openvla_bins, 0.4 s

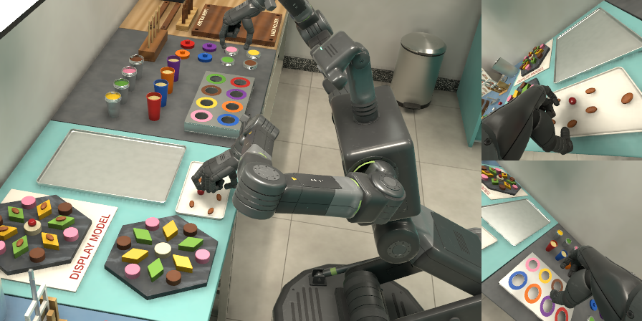R -17 -342 1923, -7 80 59, -100 -5 -5, 32, tips 15 14 124, 15 79 126, 6 44 74, -10 40 66, -21 39 59. L -69 80 1736, -8 80 60, 98 -6 20, 30, tips 16 -16 107, 16 -78 108, 6 -43 74, -10 -40 66, -21 -39 59. Base. Camera 1139, 7 -80 -60

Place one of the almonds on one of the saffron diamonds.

128 128 128 128 128 128 85 128 128 128 128 128 128 128 128 128 128 128 128 128 128 128 126 146 140 128 128 128 52 128 124 128 128 133 128 128 128 128 128 128 128 128 128 128 128 128 128
